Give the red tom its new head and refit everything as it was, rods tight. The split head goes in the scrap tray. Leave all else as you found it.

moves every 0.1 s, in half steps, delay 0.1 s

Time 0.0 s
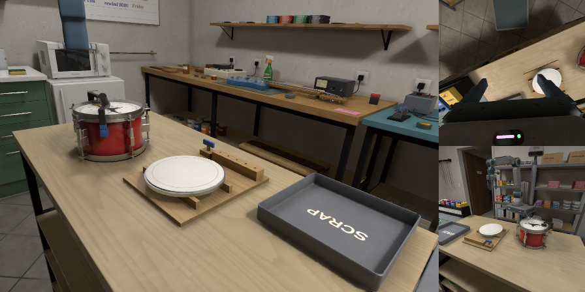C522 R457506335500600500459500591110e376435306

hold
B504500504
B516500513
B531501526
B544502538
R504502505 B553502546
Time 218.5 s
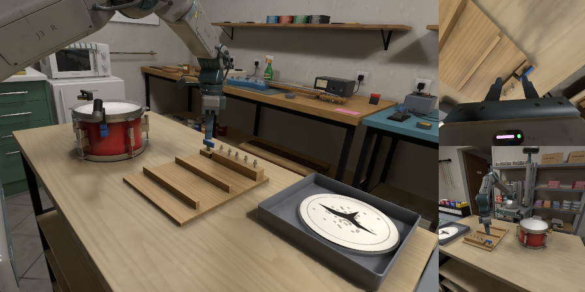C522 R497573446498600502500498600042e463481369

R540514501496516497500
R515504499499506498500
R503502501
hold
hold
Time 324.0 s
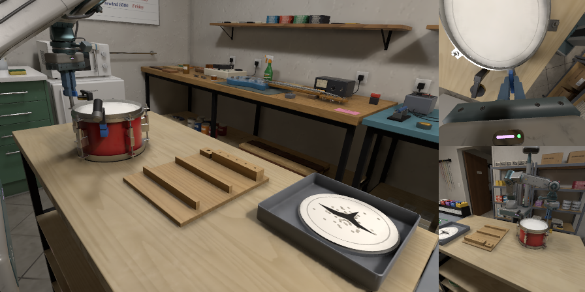C522 R381552468500600500467499406008e431481397

R500500500502614499500
R500498500502618499500e476474491
R500498500500618500500
R500498500500618500500
R500498500500610500500
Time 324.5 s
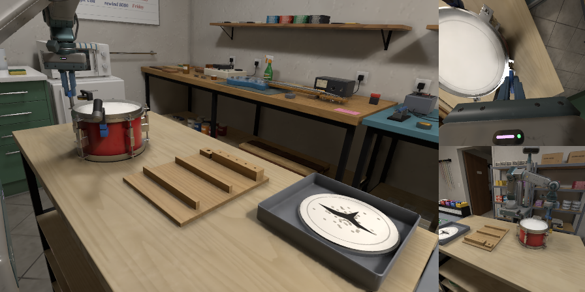C522 R381552468499600500401499484008e425474394

R500498500500598500500e480482494
R500498500500570500500
R500498500500536500500
R500498500
hold
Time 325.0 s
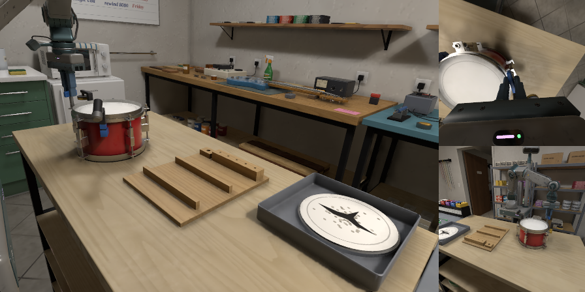C522 R381552468500600500410500543011e420469393

hold
R500498500500478500500
R500494500500454500500
R500476500500466500500
R508454498500488500500
R542450496500490500500
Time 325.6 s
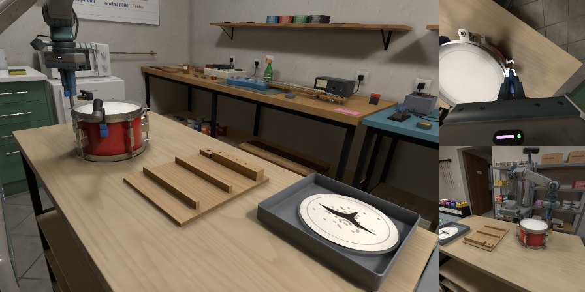C522 R381550468500600500402500521008e421470393

R582464492500482500500e548490471
R614484488500474500500
R627498484500468500500
R632504484500466500500
R632506484498468501500
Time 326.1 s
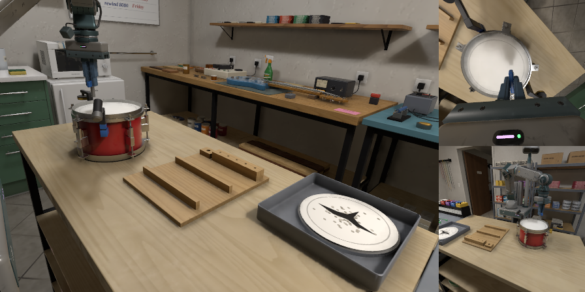C522 R403543466500600501400500501008e434467385

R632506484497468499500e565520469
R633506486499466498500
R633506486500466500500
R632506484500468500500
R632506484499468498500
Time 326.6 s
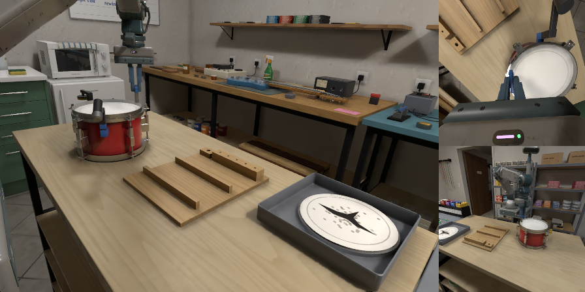C522 R439544462499600500405499470008e451472376

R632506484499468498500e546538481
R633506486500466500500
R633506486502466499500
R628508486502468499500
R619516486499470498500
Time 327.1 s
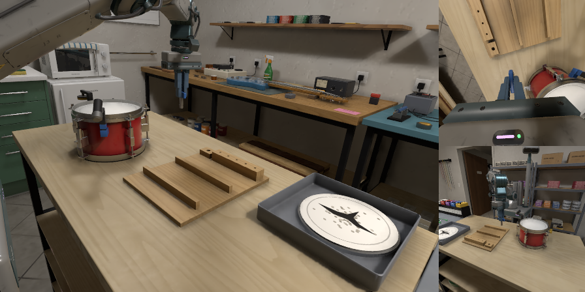C522 R475546459499600500418499443008e462482372

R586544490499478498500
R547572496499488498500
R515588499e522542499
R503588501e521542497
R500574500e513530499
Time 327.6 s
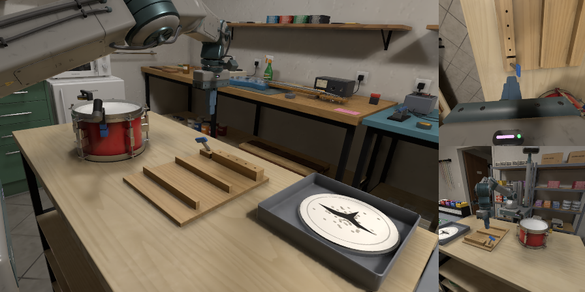C522 R494560457499600499429499430000e468494373

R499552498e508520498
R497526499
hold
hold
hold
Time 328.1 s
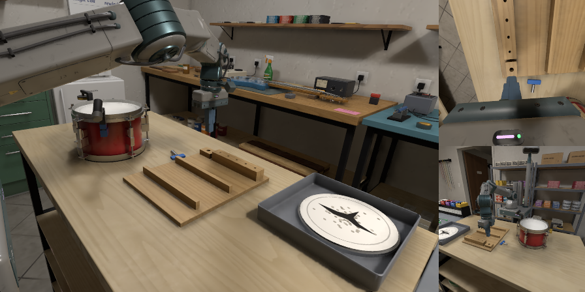C522 R494572457500600499429499430000e471500373

R497484499497512499524
R494472496495528498500
R487474495490550498500
R481486493486568498500
R480498494483576497500
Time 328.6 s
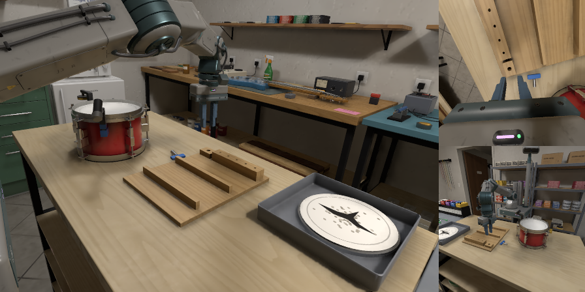C522 R492567456500600494412497452024e468497375

R481502491484578494500
R481506491484578494500e485510525
R479510492483576497500
R477512493486574502500
R477512493486572504500
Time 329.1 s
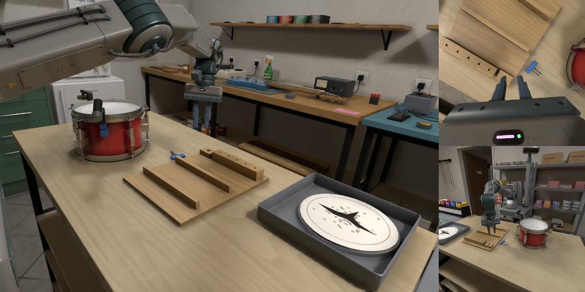C522 R487569454494598480403498523024e463498382

R475510494488572508500
R475512499490574511500
R477512498491574513500
R477510498491572513500e520512482
R475510499491572513500e523504474
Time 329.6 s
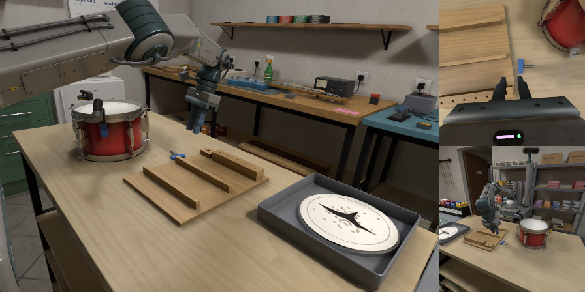C522 R480572453471594482440497580024e463502384

R476510500491574513500e524494467
R478510501495574513500e529484458
R479510503500574513500e532476445
R480510505502574514500
R479510508505576515500
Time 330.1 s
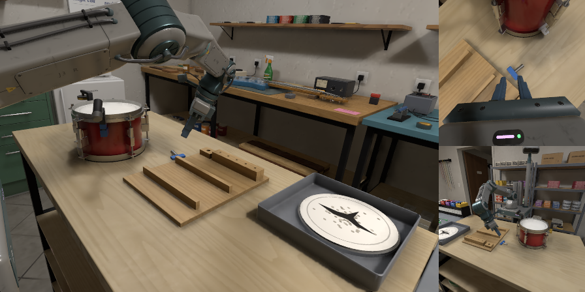C522 R474575453454589504504498600024e470500373

R482514509509578515500
R483518506509578515500
R485524505509576515500
R487532506509572514500e511480453
R493538503507554510500
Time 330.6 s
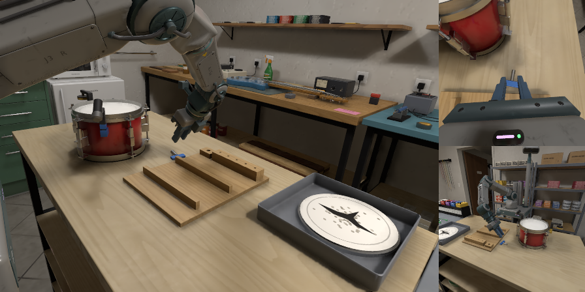C522 R469580455458580542569498572024e475490357

R496536500503532505500
R498524501501516502500
R498508501
hold
hold
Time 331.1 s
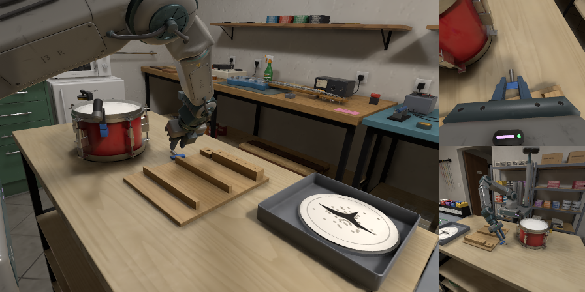C522 R468586455466578553584500555024e477490354

R494512510500496500500
R485524520
R484532523500496500500
R488528517
R494524507500498500500
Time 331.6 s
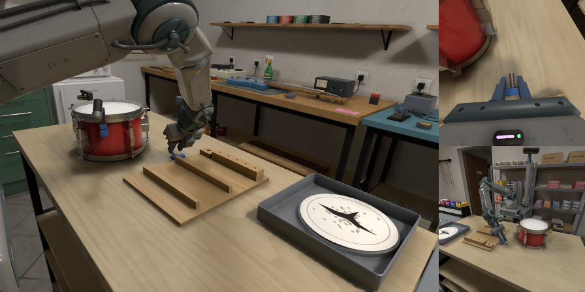C522 R466591459464578552582500557024e477494357

R496518502
R498510501
hold
hold
R500502500500500500476
hold
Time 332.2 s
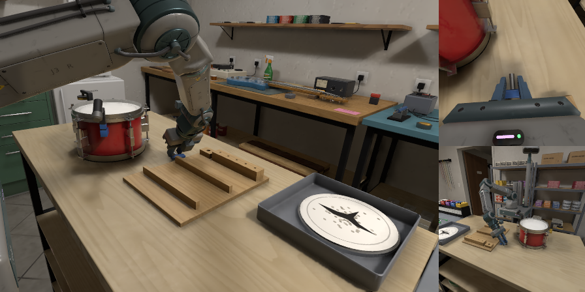C522 R465594460464578551582500558024e477496359

hold
hold
hold
hold
R503484501
R503466501
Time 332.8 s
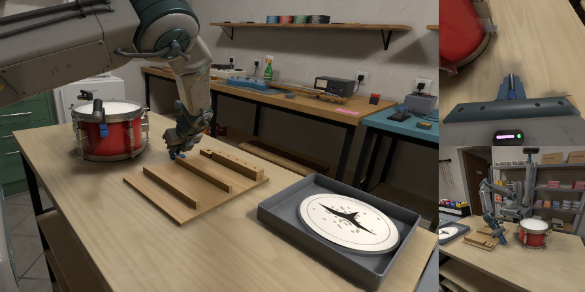C522 R465594460463578551582500558010e477497359

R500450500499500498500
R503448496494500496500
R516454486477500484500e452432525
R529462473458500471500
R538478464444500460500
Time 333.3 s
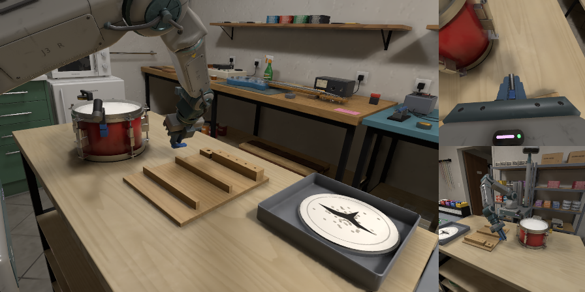C522 R467583458468583546582500558010e471485360

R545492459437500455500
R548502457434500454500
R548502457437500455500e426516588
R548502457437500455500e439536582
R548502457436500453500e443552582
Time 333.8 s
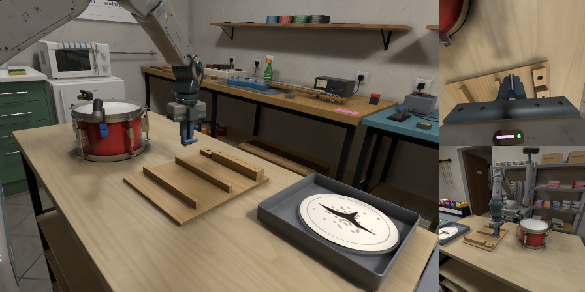C522 R478581448504600494581501558011e447476383

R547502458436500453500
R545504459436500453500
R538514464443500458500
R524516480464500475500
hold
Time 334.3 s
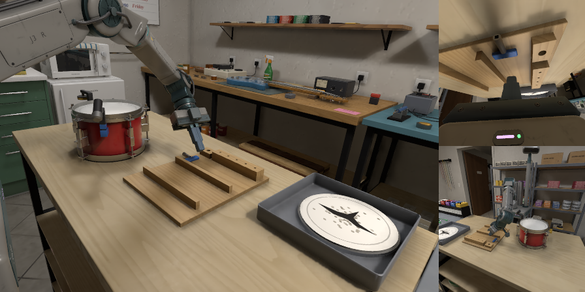C522 R490582437540572443582500558000e435495402

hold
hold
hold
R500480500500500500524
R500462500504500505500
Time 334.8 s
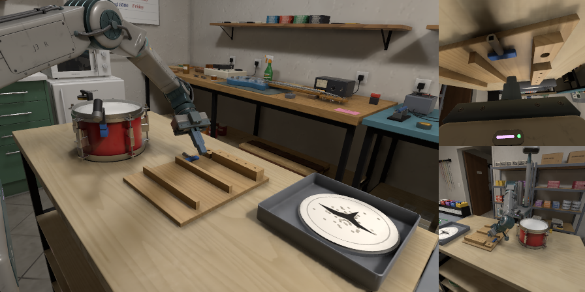C522 R491584436543567439582500558000e434498404

R497466504525498519500
R493482508547496535500
R489490510558496543500
R485498511562496546500
R485504516562494548500
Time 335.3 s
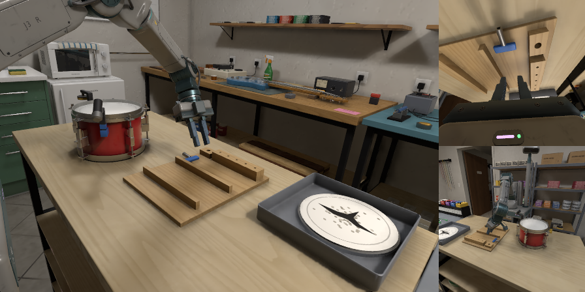C522 R490577438527589463580501560024e440481392

R484504517562494548500e582466393
R483504515562496548500
R484502514561496551500
R484500514560496552500
R484502514560494552500
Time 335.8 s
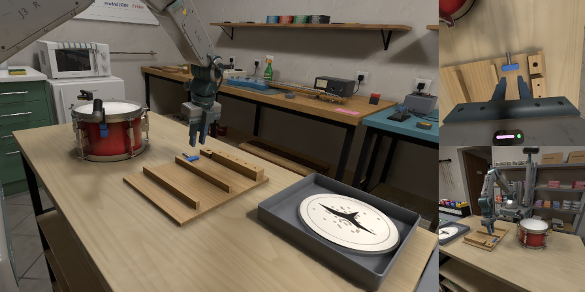C522 R485578442485597517577501564024e461474365

R485508511560494552500e606606386
R489514510556496549500
R495522504537498531500
R496532502517500512500
R495522503
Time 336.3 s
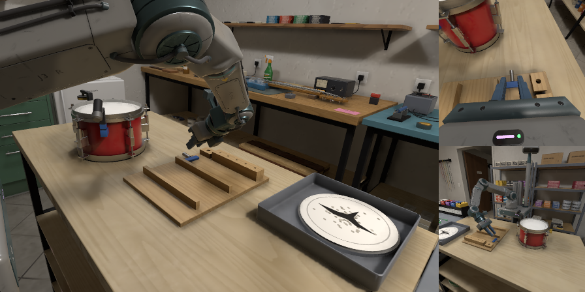C522 R482580444449566555574500567024e484498341

R498510501
hold
R500500500
R499500503
R493506508
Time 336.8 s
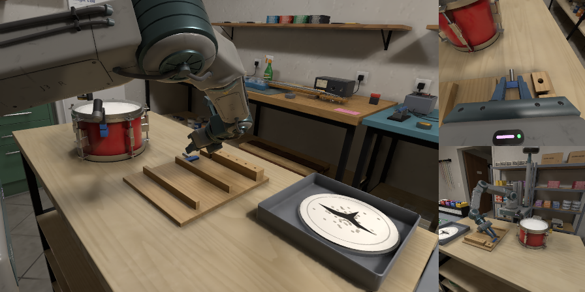C522 R482583445449564557574500567024e485501340

R485516516
R481520520500498500500
R481520520
R484520517
R491520509
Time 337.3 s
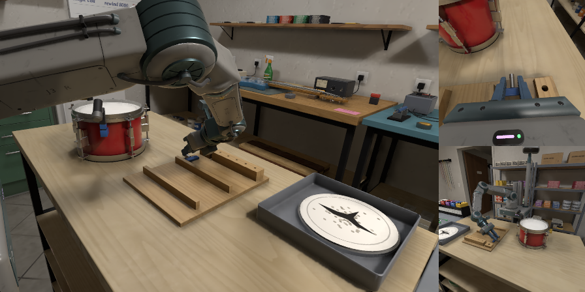C522 R478588449448564556573500568024e485504344

R497516504
R498514501
hold
hold
R500502500500500500476
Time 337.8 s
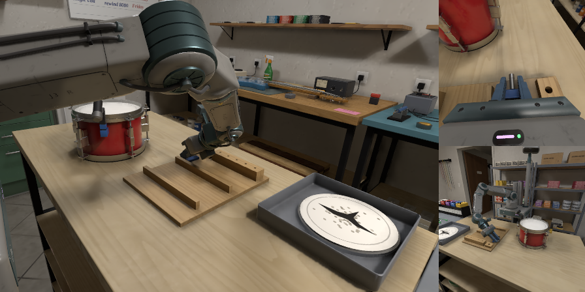C522 R477591450448564557573500568024e485506346

hold
hold
hold
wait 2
R500484500
R500464500497500499500
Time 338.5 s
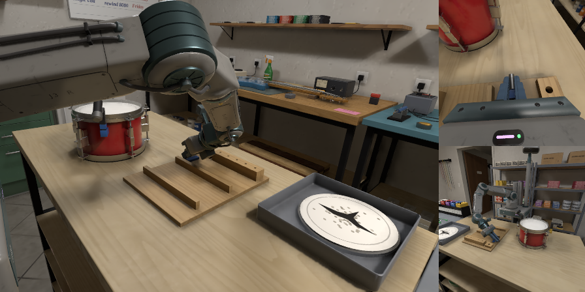C522 R477591450448564556573500568010e485506346

R504452498492500493500
R506456495481500483500
R510476489462498467500e440402559
R515492484446498450500e409394594
R520498482438500443500
